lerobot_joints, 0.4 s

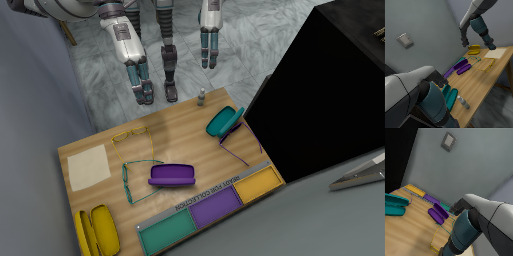R joints 39 25 -40 116 13 -82 38, 660 -36 248, 18 3 -98, 97 18 18, 119, tips 21 -14 152, 30 130 154, 6 130 155. L joints 11 32 -16 134 14 -81 28, 530 189 219, 16 -1 -99, -98 11 -16, 119, tips 21 14 152, 30 -130 154, 6 -130 154. Torso joints 562. Base. Camera 1060 25 743, -42 12 -90, 16 99 6
{"right_j1.pos": 39.1, "right_j2.pos": 25.2, "right_j3.pos": -40.5, "right_j4.pos": 116.1, "right_j5.pos": 12.7, "right_j6.pos": -81.9, "right_j7.pos": 37.9, "right_grip.pos": 100, "right_thumb_x.pos": 21.3, "right_thumb_y.pos": -13.6, "right_thumb_z.pos": 151.9, "right_index_x.pos": 29.9, "right_index_y.pos": 129.6, "right_index_z.pos": 153.6, "right_middle_x.pos": 5.8, "right_middle_y.pos": 130.3, "right_middle_z.pos": 154.5, "left_j1.pos": 11.3, "left_j2.pos": 32.2, "left_j3.pos": -16.4, "left_j4.pos": 134.2, "left_j5.pos": 14.0, "left_j6.pos": -80.7, "left_j7.pos": 27.9, "left_grip.pos": 100, "left_thumb_x.pos": 21.4, "left_thumb_y.pos": 13.6, "left_thumb_z.pos": 151.9, "left_index_x.pos": 29.9, "left_index_y.pos": -129.6, "left_index_z.pos": 153.6, "left_middle_x.pos": 5.8, "left_middle_y.pos": -130.1, "left_middle_z.pos": 154.5, "t1.pos": 562.0, "forward.pos": 0.0, "left.pos": 0.0, "turn_left.pos": 0.0}

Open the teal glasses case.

{"right_j1.pos": 39.1, "right_j2.pos": 25.2, "right_j3.pos": -40.5, "right_j4.pos": 116.1, "right_j5.pos": 12.8, "right_j6.pos": -81.8, "right_j7.pos": 37.8, "right_grip.pos": 100, "right_thumb_x.pos": 21.2, "right_thumb_y.pos": -13.5, "right_thumb_z.pos": 151.9, "right_index_x.pos": 30.0, "right_index_y.pos": 129.5, "right_index_z.pos": 153.6, "right_middle_x.pos": 5.7, "right_middle_y.pos": 130.2, "right_middle_z.pos": 154.5, "left_j1.pos": 11.1, "left_j2.pos": 31.7, "left_j3.pos": -16.9, "left_j4.pos": 134.0, "left_j5.pos": 13.2, "left_j6.pos": -80.1, "left_j7.pos": 28.1, "left_grip.pos": 100, "left_thumb_x.pos": 21.3, "left_thumb_y.pos": 13.5, "left_thumb_z.pos": 151.9, "left_index_x.pos": 29.9, "left_index_y.pos": -129.6, "left_index_z.pos": 153.6, "left_middle_x.pos": 5.7, "left_middle_y.pos": -130.1, "left_middle_z.pos": 154.5, "t1.pos": 562.0, "forward.pos": 0.0, "left.pos": 0.0, "turn_left.pos": 0.0}
